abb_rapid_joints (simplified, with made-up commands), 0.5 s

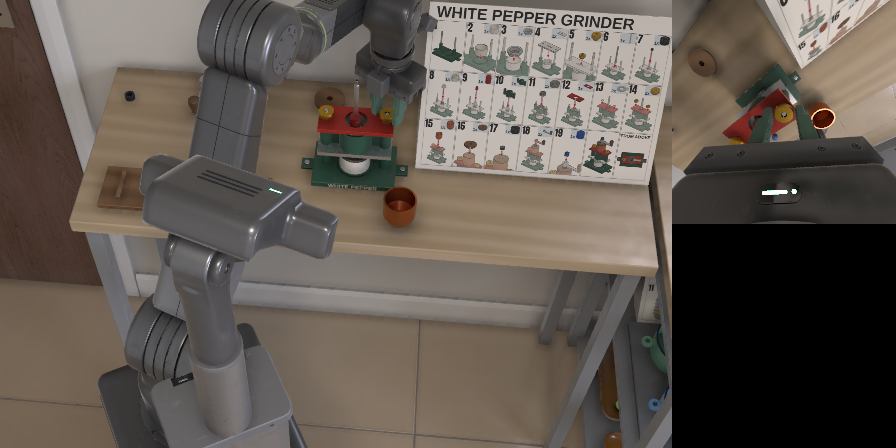R joints 50 40 71 0 69 -168, 370 -467 154, 0 0 -100, -88 -47 0, 33. Torso joints 467. Base. Camera -630 86 1372, 54 -25 -80, -41 -91 1
MoveAbsJ [49.7,40.3,71.4,0.1,68.5,-167.7], v10, fine, tool0;
g_MoveTo 32.8;
Set_torso [467.3];
Set_base [0.0,0.0,0.0];

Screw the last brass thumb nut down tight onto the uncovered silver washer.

MoveAbsJ [49.7,40.2,71.7,0.2,68.0,-150.2], v10, fine, tool0;
g_MoveTo 0.4;
